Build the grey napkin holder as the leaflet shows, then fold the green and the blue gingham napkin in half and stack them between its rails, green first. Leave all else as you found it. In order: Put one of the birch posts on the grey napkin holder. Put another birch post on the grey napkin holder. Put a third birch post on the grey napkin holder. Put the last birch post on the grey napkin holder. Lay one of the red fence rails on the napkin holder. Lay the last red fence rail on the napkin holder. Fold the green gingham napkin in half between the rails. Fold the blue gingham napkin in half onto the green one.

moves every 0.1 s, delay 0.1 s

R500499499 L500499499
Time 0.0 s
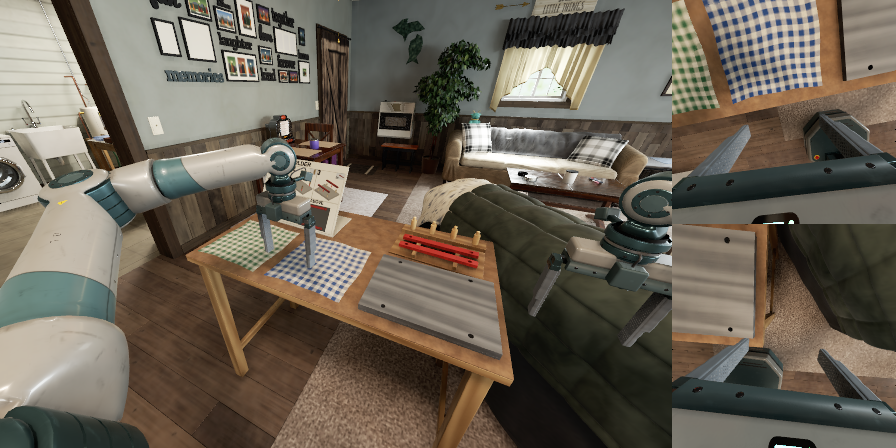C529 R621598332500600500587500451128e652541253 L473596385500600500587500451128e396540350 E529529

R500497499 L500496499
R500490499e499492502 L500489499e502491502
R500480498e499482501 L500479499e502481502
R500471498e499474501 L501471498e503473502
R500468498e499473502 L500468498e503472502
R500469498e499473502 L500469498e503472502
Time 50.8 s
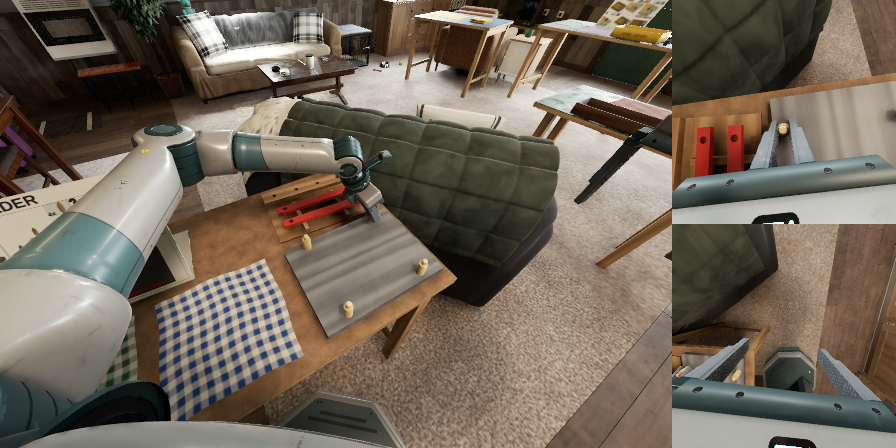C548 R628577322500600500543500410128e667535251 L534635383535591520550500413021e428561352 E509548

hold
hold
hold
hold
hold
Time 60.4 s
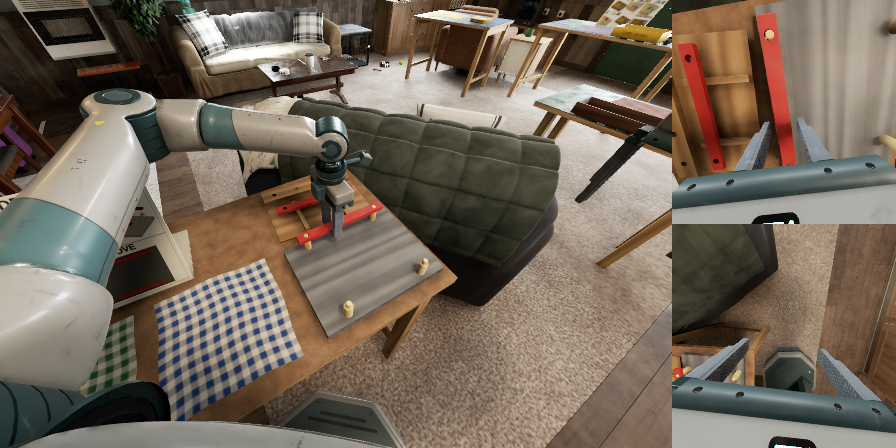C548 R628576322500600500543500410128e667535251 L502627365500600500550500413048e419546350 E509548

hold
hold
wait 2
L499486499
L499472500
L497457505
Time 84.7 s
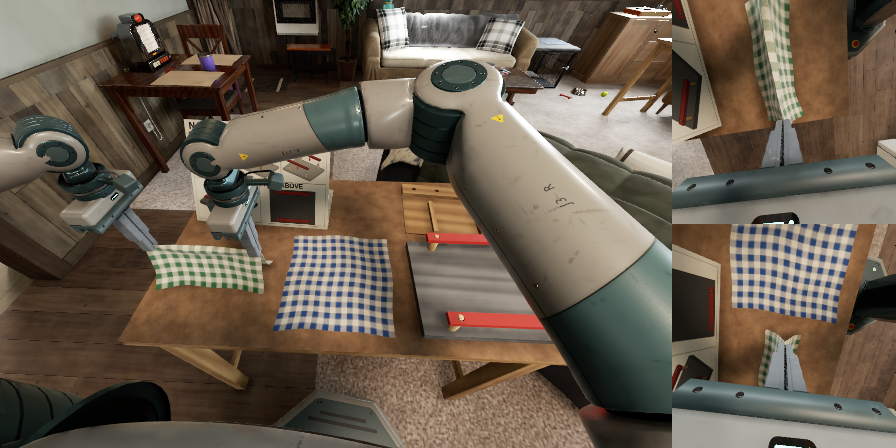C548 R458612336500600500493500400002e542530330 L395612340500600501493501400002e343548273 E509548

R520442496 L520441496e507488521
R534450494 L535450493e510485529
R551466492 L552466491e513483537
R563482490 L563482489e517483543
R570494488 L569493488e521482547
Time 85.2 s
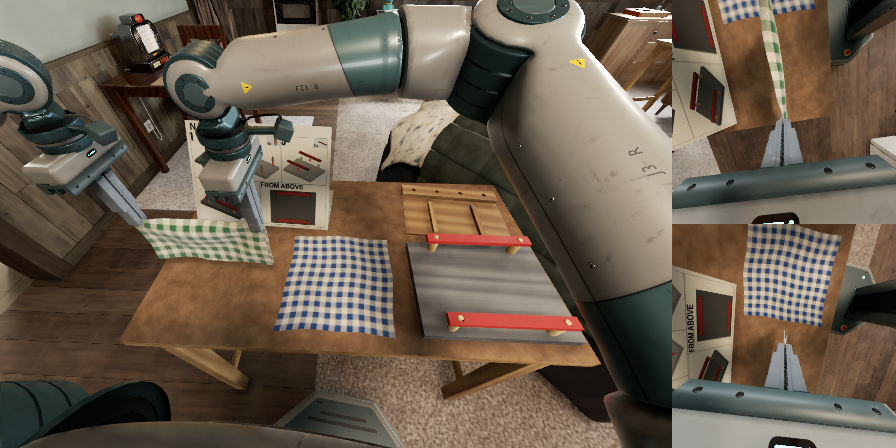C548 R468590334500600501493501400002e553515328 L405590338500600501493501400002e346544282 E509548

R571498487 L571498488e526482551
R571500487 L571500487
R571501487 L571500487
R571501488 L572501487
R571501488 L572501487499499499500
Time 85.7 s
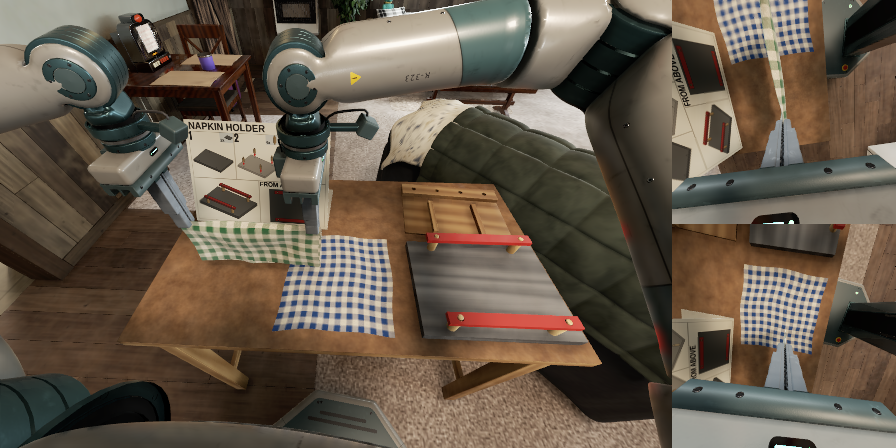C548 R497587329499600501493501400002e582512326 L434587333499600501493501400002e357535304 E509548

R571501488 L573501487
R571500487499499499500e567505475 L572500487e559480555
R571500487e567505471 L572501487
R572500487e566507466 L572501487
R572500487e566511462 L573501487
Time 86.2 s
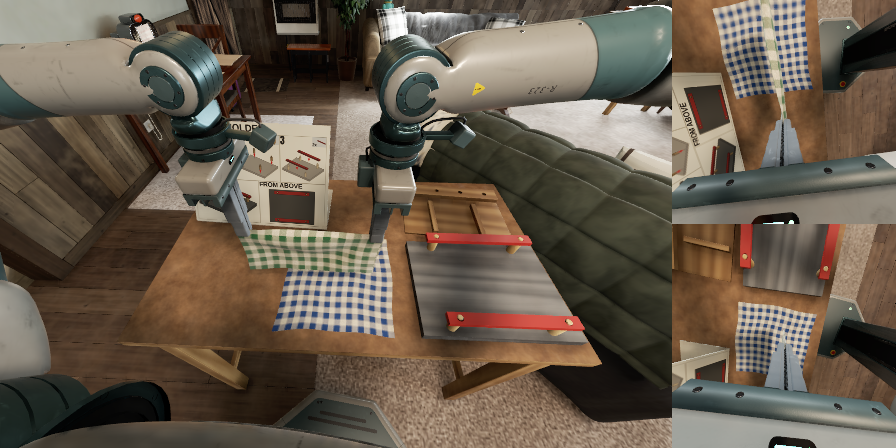C548 R526588324499600500494500400002e611514317 L463588328499600500494500400002e380526328 E509548

R571500488e564513458 L573500488
R571500488e562514453 L573500488
R571500488e559515449 L572501488
R571500487e556517445 L572501487
R570500488e552518442 L572501487
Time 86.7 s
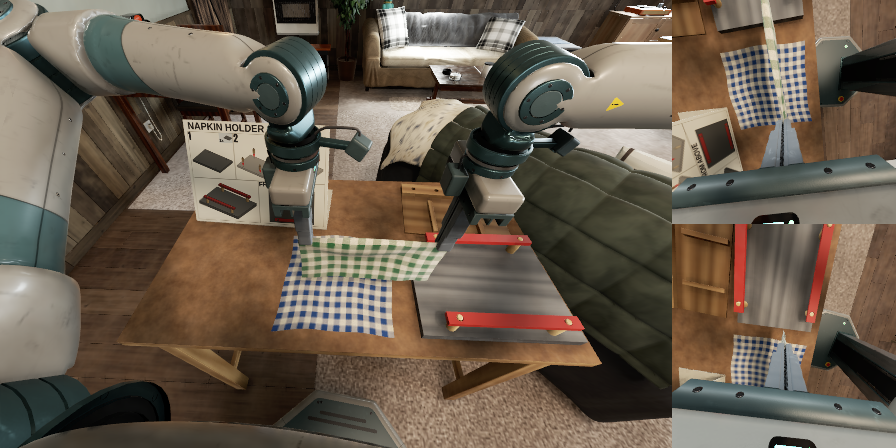C548 R557588320499600500494500400002e639519298 L494588323499600500494500400002e413519344 E509548

R570500488e547519440 L572501487
R570500488e542520438 L571501488
R569500488e538521437 L571500488500499498500
R569500488e533522437 L571501488
R569500488e527520438 L571501488
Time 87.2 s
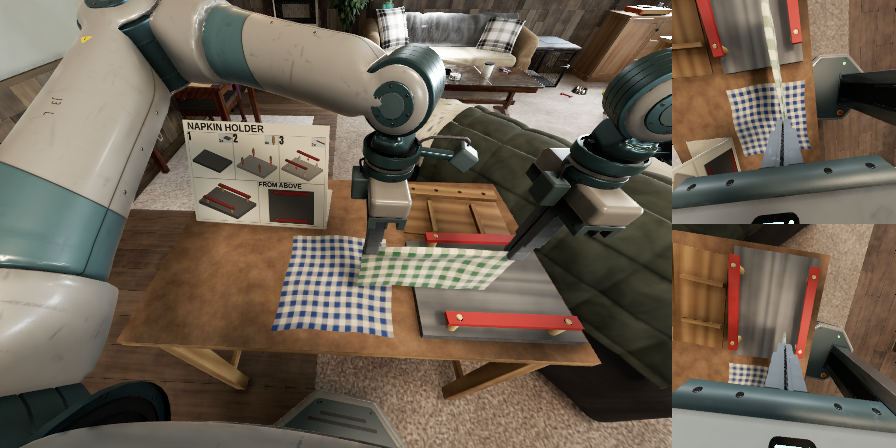C548 R587588315499600500494500400002e659528271 L524588318498600500494500400002e446516349 E509548

R569499489500499499500 L570501488
R568499488 L570500489
R566499489 L568500489
R556500490 L558500491
R543499492 L545500492
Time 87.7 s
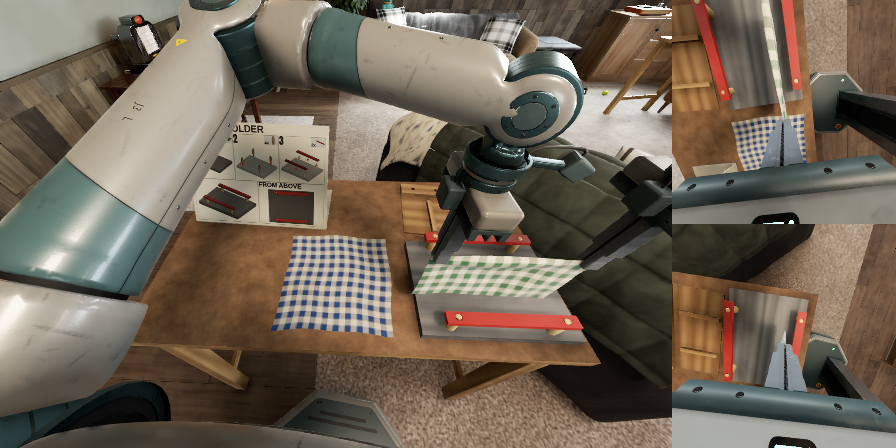C548 R616589310499600500495500400002e668537245 L553589313499600500495500400002e475517345 E509548

R525499495 L526500496
L511500498
hold
hold
hold
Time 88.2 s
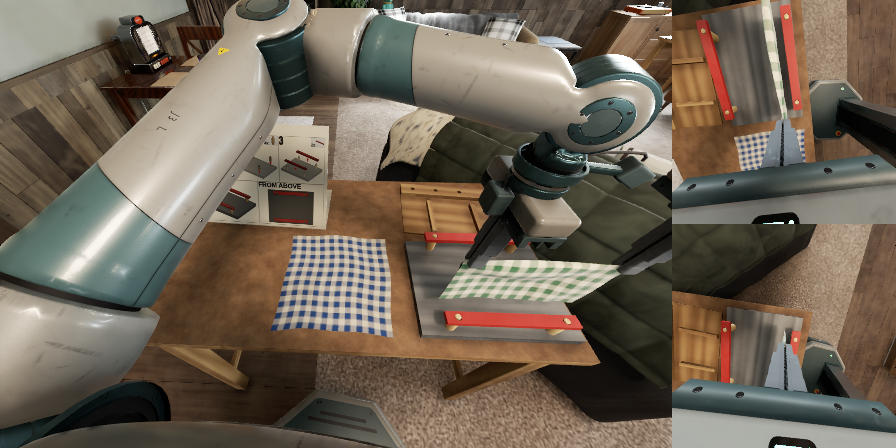C548 R628589308500600500495500400002e670540237 L565589312500600500495500400002e485518341 E509548

hold
hold
R498499500
R497498500 L498500500
hold
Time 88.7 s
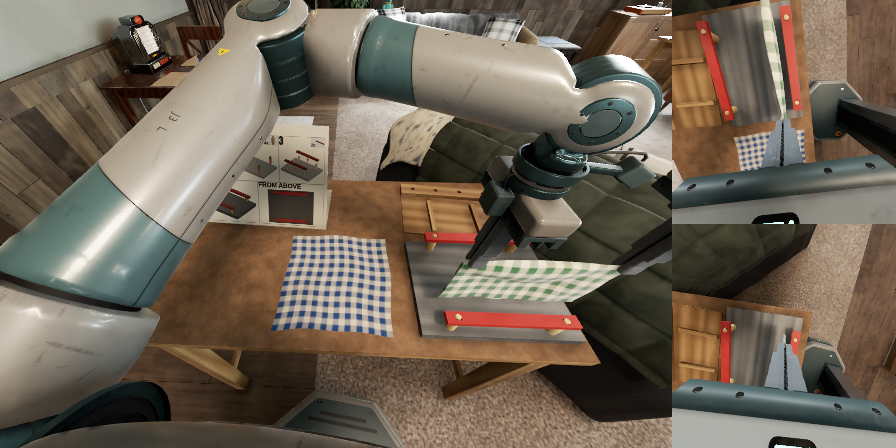C548 R628589308500600500495500400002e669540237 L565589312500600500495500400002e485518341 E509548

hold
hold
hold
hold
hold
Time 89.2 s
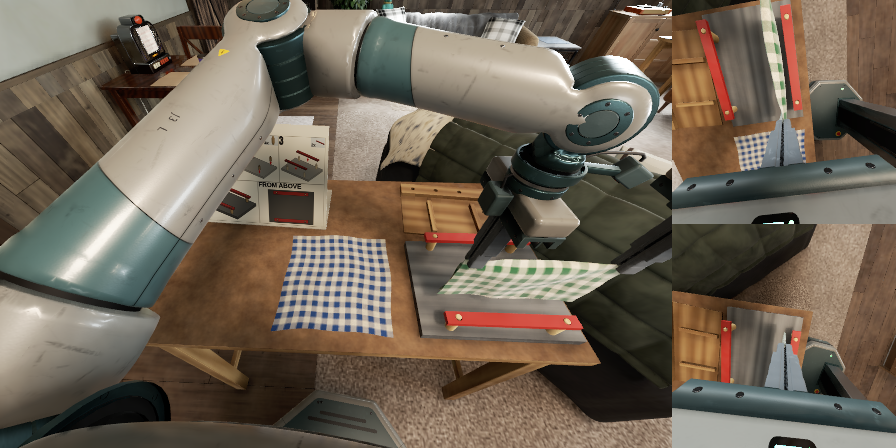C548 R628589308500600500495500400002e670540237 L565589312500600500495500400002e485518341 E509548

hold
hold
hold
hold
hold
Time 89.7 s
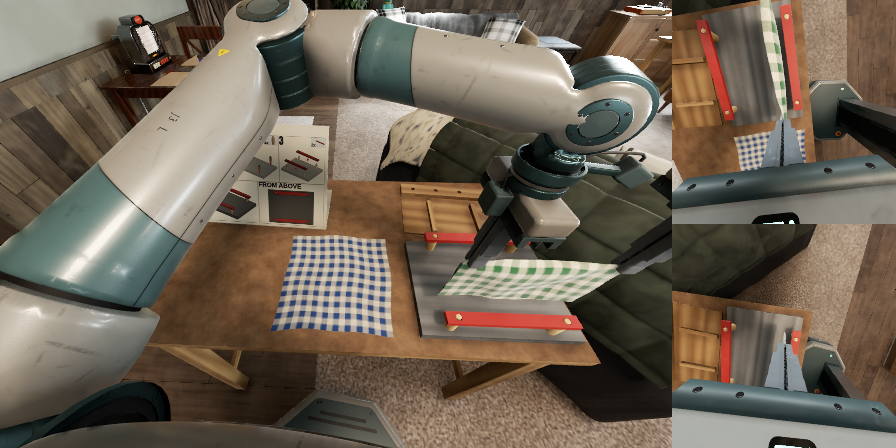C548 R628589308500600500495500400002e670540237 L565589312500600500495500400002e485518341 E509548

hold
R498512498 L498511497
R498525496 L498524496
R498537495 L497537495e506519503
R499540496501501499500 L498540497
R499538502 L498538503
R499534510 L499533512
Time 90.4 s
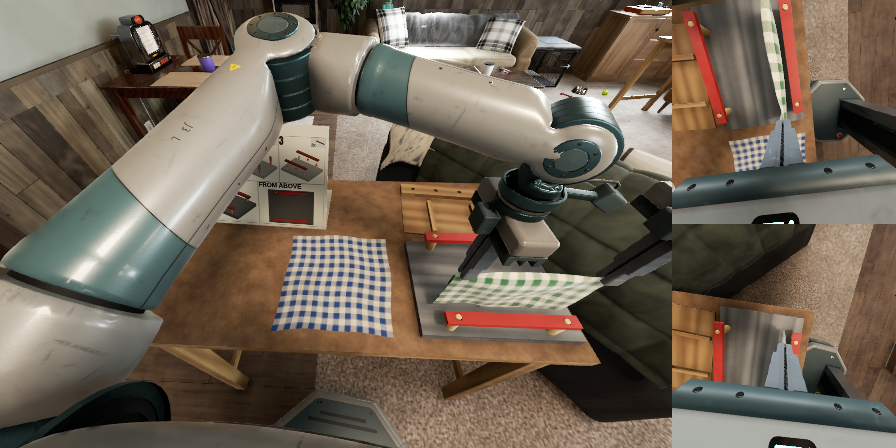C548 R627600307500600500495500400002e670543235 L565600311500600500495500400002e486523342 E509548

R499528520e498501517 L499528522501501500500
R500524527 L500525528
R501523531 L500524531
R501523531 L500524531
R501525531 L500525530
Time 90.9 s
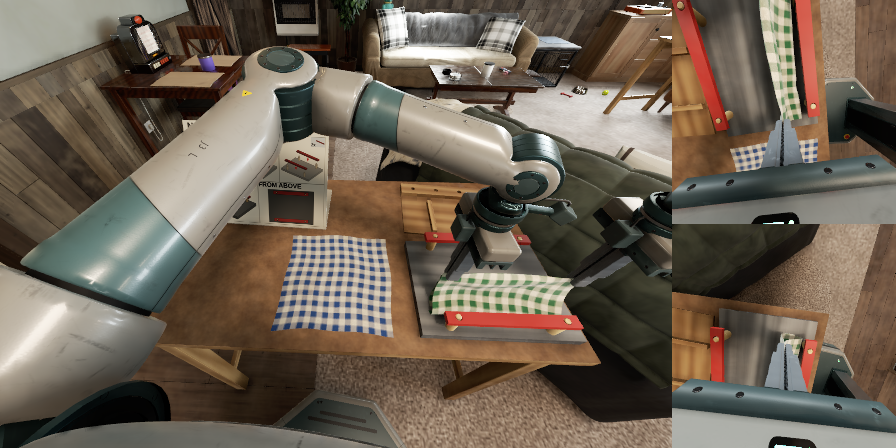C548 R628612316500600500494500400002e669544242 L565613319499600500494500400002e485532345 E509548

R500526530 L500526530
R501527529 L500527529e498519503
R501527527 L500527528e499518502
R500527526 L500528526e501518501
R500528525 L500528525
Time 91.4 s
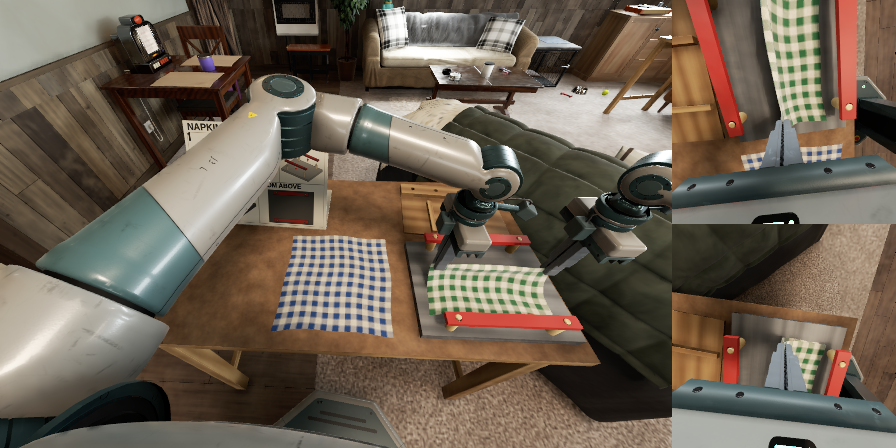C548 R629625329500600500494500400002e667546254 L566625332499600500494500400002e483541346 E509548

R500526523 L500526523
R500523520 L500523520
R500514513 L500515513
R500506506
hold
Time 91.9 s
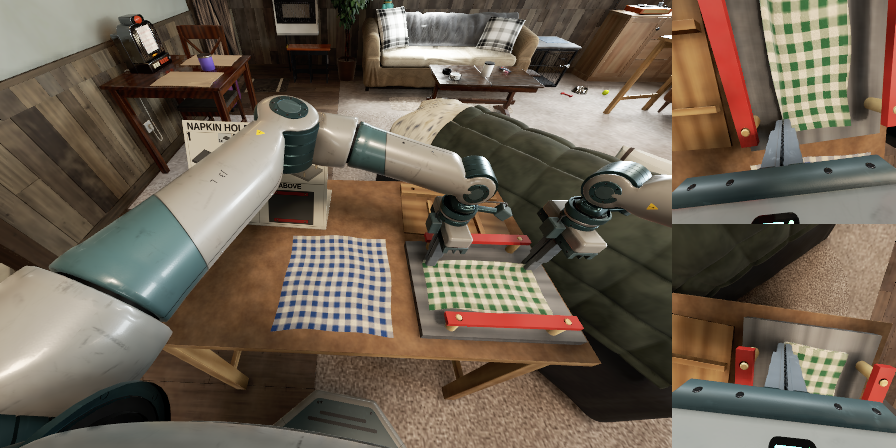C548 R629635338500600500494500400002e664550263 L566635342500600500494500400002e483548346 E509548

hold
hold
hold
L498499500
R499499500
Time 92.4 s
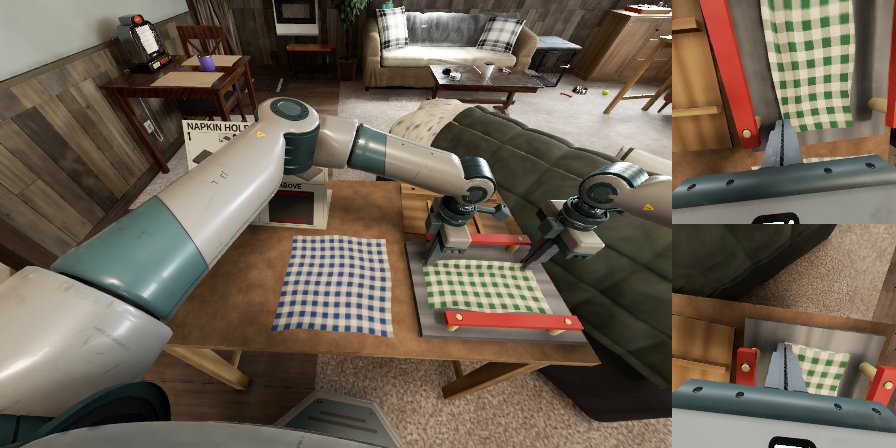C548 R629636339500600500494500400002e664550263 L566636342500600500494500400002e484548347 E509548

R499499500500500500500
hold
hold
R499499499500500500517 L499499500500500500517
hold
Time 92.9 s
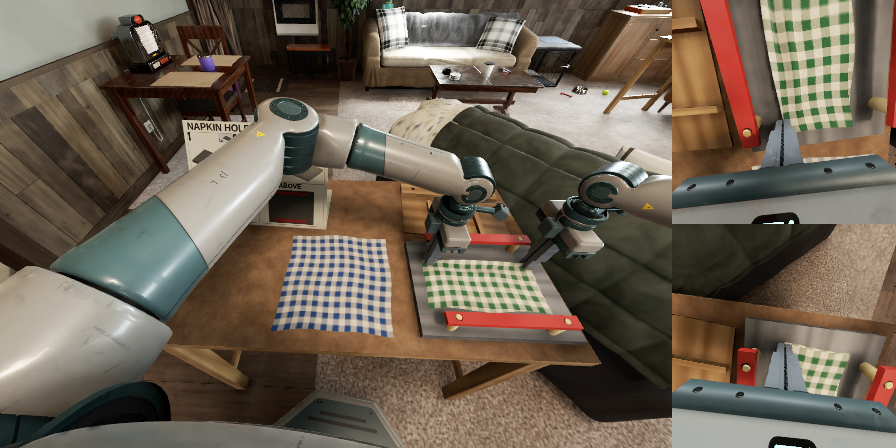C548 R629636339500600500494500400002e664550263 L566636343500600500494500400002e483548347 E509548

L499499499
hold
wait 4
R499490502 L499490502
R499480504 L499480504
R499465504 L499466503
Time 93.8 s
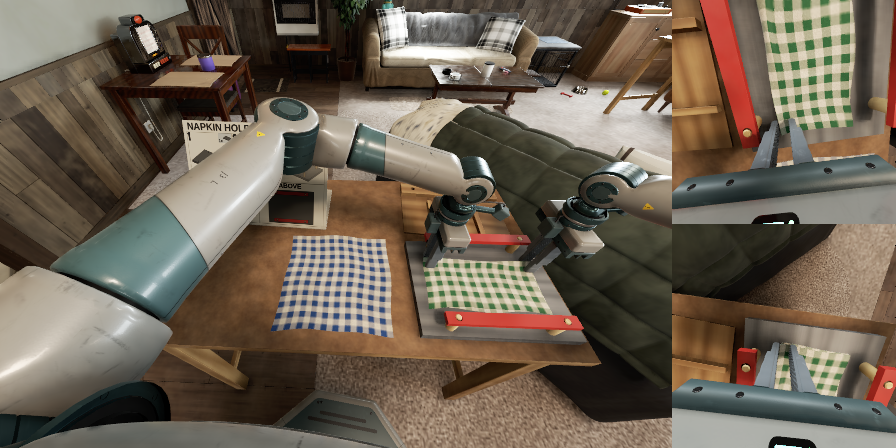C548 R629636339500600500494500400019e664550263 L566635343500600500494500400019e483548347 E509548

R499456500e500483499 L499457500
R499447497e500480498 L499448497
R497442496e500477497 L496442496
R483446495e498480502 L484447495
R467455494e495484511 L468456495e470471505
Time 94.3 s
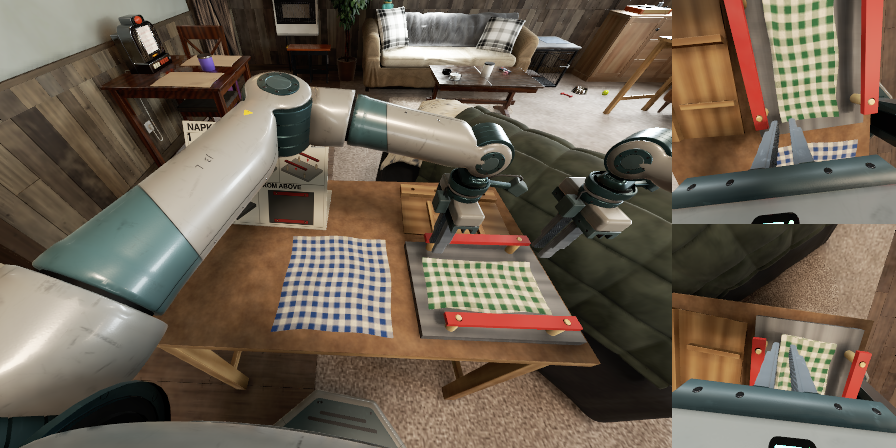C548 R629618340500600501494501400019e664543262 L566618343500600501494501400019e482538347 E509548

R449475493e491490521 L450475495e454481510
R439492494499501500500e488494528 L439491496499501500500e445490512
R434504493 L433503496e441498511
R433508494 L432508496
R432508493500501500500 L432509495499501501500
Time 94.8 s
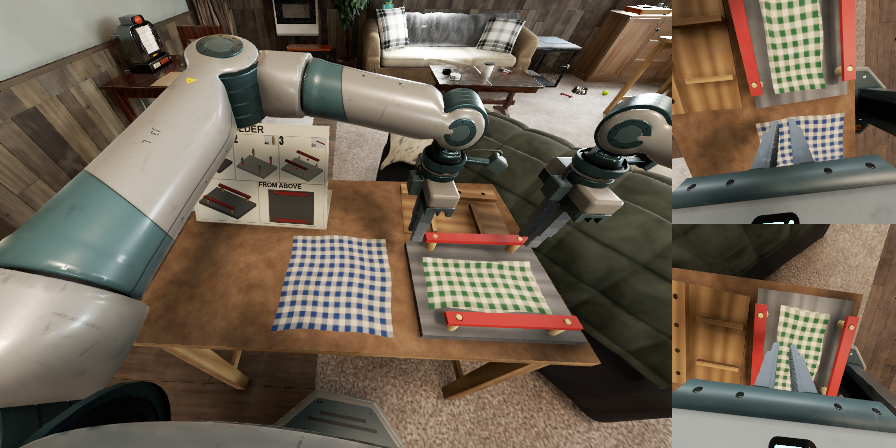C548 R610607338500600500493500400019e661538270 L547607342501600501493501400019e463529351 E509548

R432507493 L432509495
R432507493500501501500e474497543 L432509495
R432508493500501501500 L431509495500501501500
R432508493 L432509495
R432508493500501500500 L432508495500502500500e434504488
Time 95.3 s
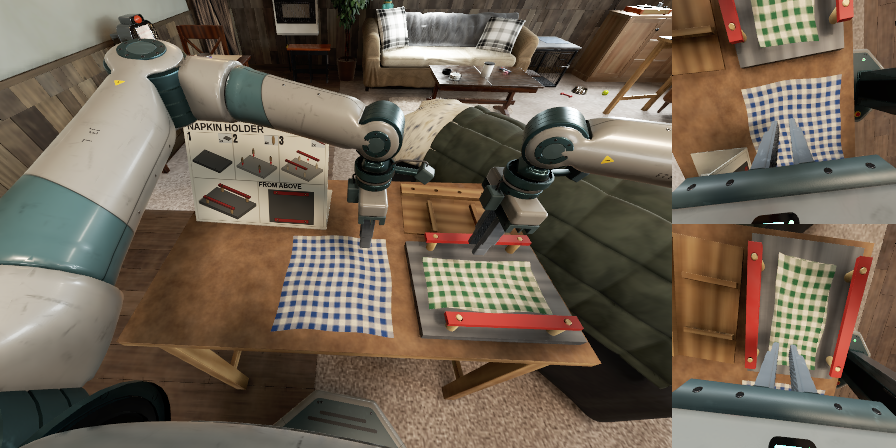C548 R581611335500600500492500400019e651537287 L519611340500600500492500400019e435531352 E509548

R432508493500501501500e457500547 L432508495
R432508493500502501500 L432508495
R433507493 L433508495499501501500
R436507493 L436508495
R446506495 L446506496
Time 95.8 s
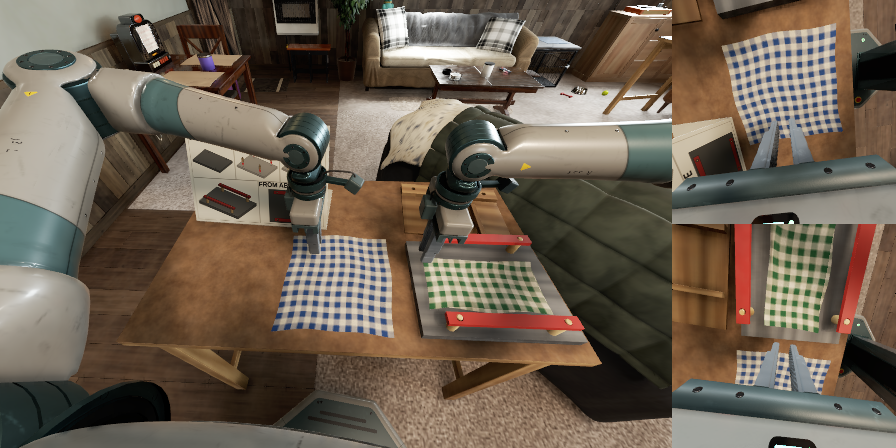C548 R553615333501600500490500401019e633536308 L490614339501600501490501400019e406533345 E509548

R459505496 L459504497
R476503497 L476502497
hold
hold
hold
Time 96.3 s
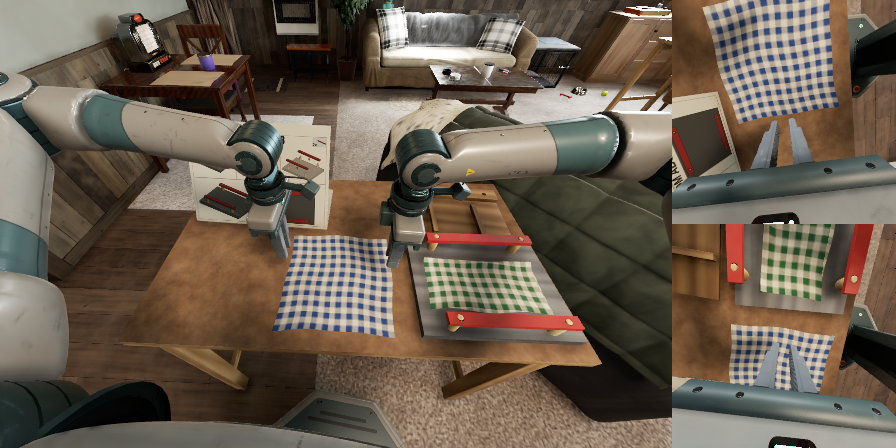C548 R537617331500600500490500401019e620538318 L474617338500600500490500401019e390536337 E509548

hold
hold
R501499498
L501499499
R502499498 L502499499
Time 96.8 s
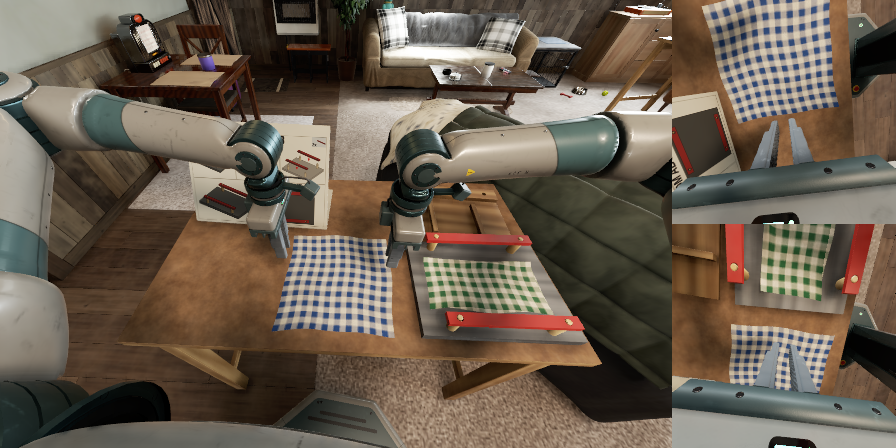C548 R537617331500600500490500401019e620538318 L474617338500600500490500401019e390536337 E509548

hold
hold
hold
R500499499
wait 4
R501512499500500500525 L501512497501500500525
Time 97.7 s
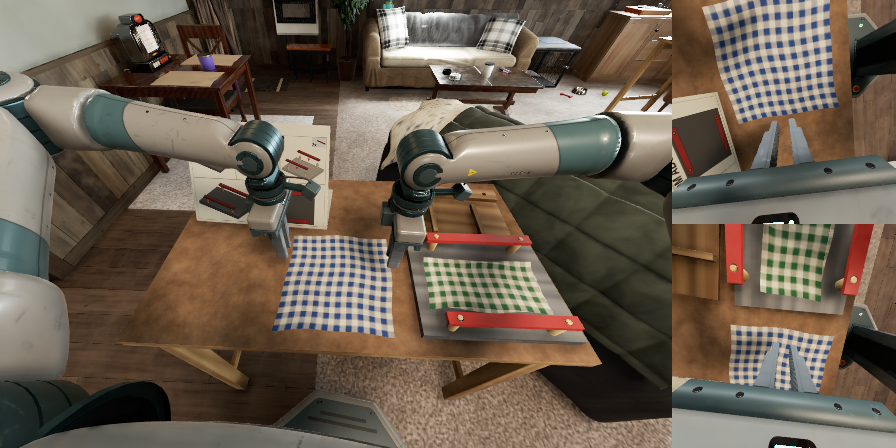C548 R537617331500600500490500401019e620538318 L474616338500600500490500401019e390536337 E509548

R502526500500499500500e498514502 L502526495501499500500
R503540500500498500500e500525502 L503540493500498500500
R502545501500497500500 L504545494500497500500
R502544500 L503544496e507526506
R501540499 L503540497
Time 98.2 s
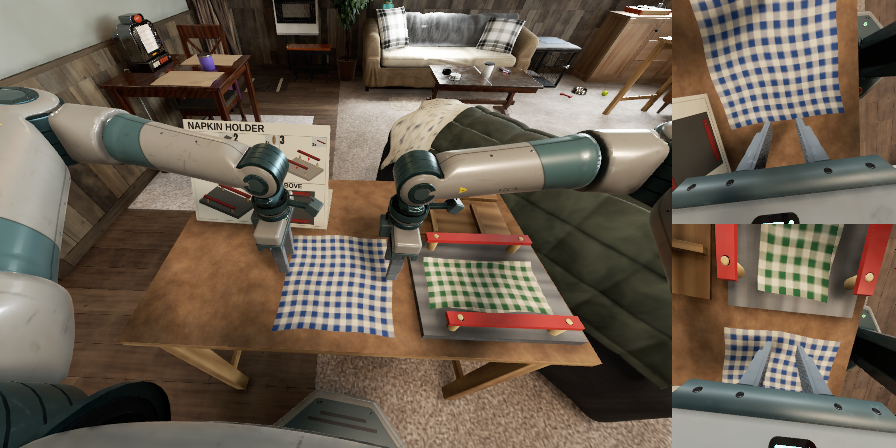C548 R538628331500600500491500400044e620544318 L475628336500600500492500400044e392542339 E509548

R501531499 L501531498
R501523498 L501523498
R500516499 L500516499
R500512499 L500512499
R500508499 L500508499
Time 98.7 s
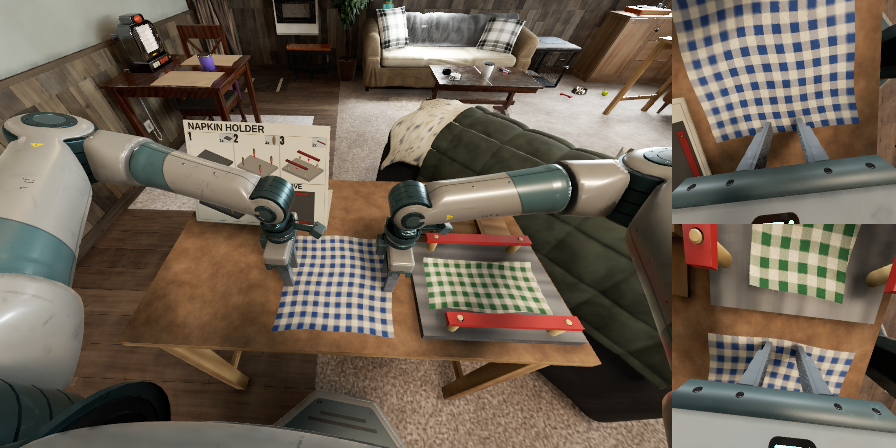C548 R538642331500600500492500400044e619554319 L475642336500600500493500400044e394551340 E509548

hold
hold
R500502499500500500494 L500502499500500500494
hold
L500502499500500500494
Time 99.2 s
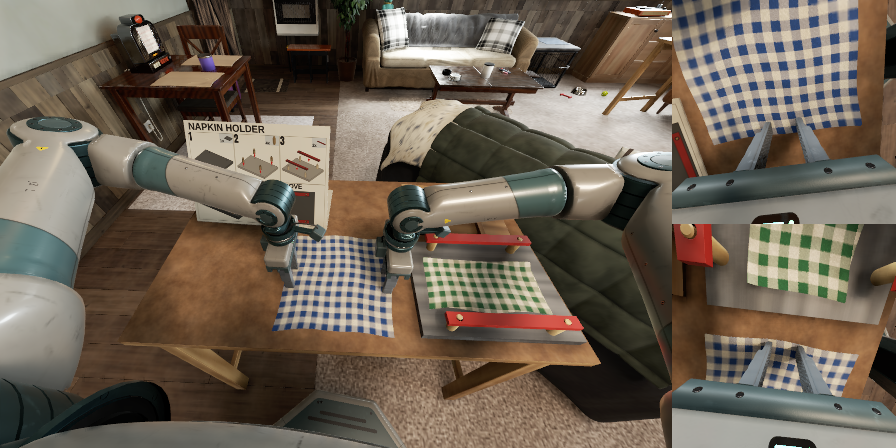C548 R538643332500600500492500400044e619555319 L475643336500600500493500400039e394552341 E509548

R500502499500500500494
L500502500500500500494
R501502499500500500494
L500502500500500500494
R501502499500500500494
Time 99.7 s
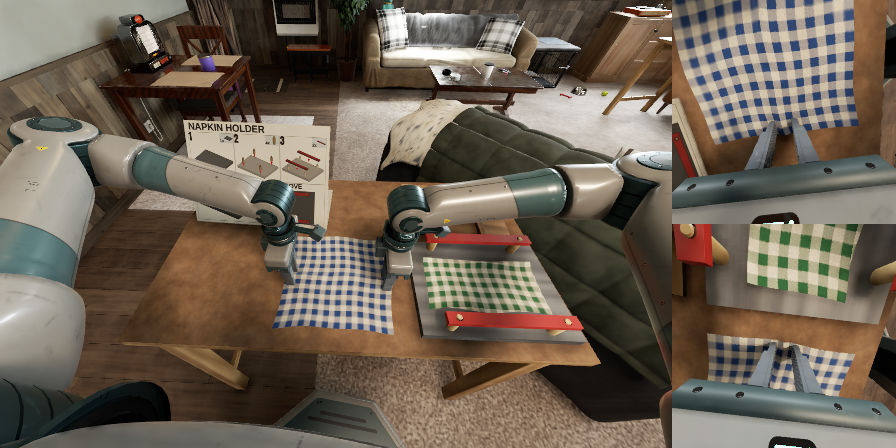C548 R538643332500600500492500400029e619555319 L475643336500600500492500400029e394552341 E509548

L500502499500499500494
R500502499500500500494
L500502499500500500494
R500502499500500500494
L500502499500500500495
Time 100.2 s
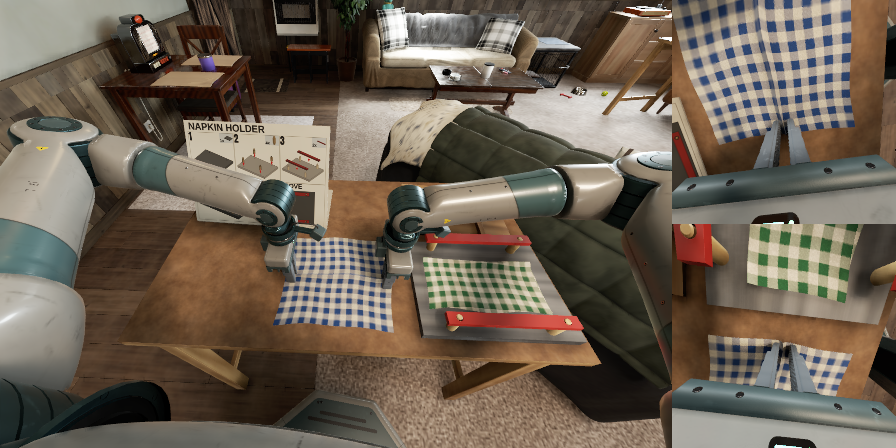C548 R538643332500600500492500400019e619555319 L475643336500600500493500400014e394552341 E509548

R501502499500500500495
L500502499500500500497
R501502499500500500497
L500502499500500500497
R501502499500500500497
